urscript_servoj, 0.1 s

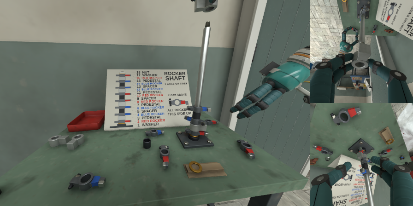R joints -38 112 45 118 122 -31 -121, 453 -288 145, 33 51 -79, -76 64 10, 43, tips 0 -31 146, 12 29 146, -12 29 146. L joints 156 25 -105 53 -25 71 53, 515 -189 438, -1 -51 -86, 100 0 -1, 27, tips 0 21 145, 12 -24 146, -12 -22 146. Torso joints 382. Base. Head -6 17. Camera 188 -9 252, 95 -10 -29, -10 -99 0
servoj([-0.6677, 1.9509, 0.7938, 2.0610, 2.1361, -0.5323, -2.1198]) # right
rq_move(168) # right
set_thumb([0.000, -0.031, 0.146]) # right
set_index([0.012, 0.029, 0.146]) # right
set_middle([-0.012, 0.029, 0.146]) # right
servoj([2.7302, 0.4348, -1.8329, 0.9181, -0.4287, 1.2338, 0.9182]) # left
rq_move(200) # left
set_thumb([0.000, 0.021, 0.145]) # left
set_index([0.012, -0.024, 0.146]) # left
set_middle([-0.012, -0.022, 0.146]) # left
set_torso([0.382])
set_base([0.000, 0.000, 0.0000])
set_head([-0.1007, 0.2909])

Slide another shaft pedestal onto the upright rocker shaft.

servoj([-0.6676, 1.9506, 0.7940, 2.0616, 2.1351, -0.5324, -2.1187]) # right
set_thumb([0.000, -0.031, 0.145]) # right
servoj([2.7190, 0.3941, -1.8480, 0.8817, -0.4429, 1.2645, 0.9201]) # left
rq_move(230) # left
set_thumb([0.000, 0.007, 0.140]) # left
set_index([0.012, -0.012, 0.143]) # left
set_middle([-0.012, -0.013, 0.143]) # left
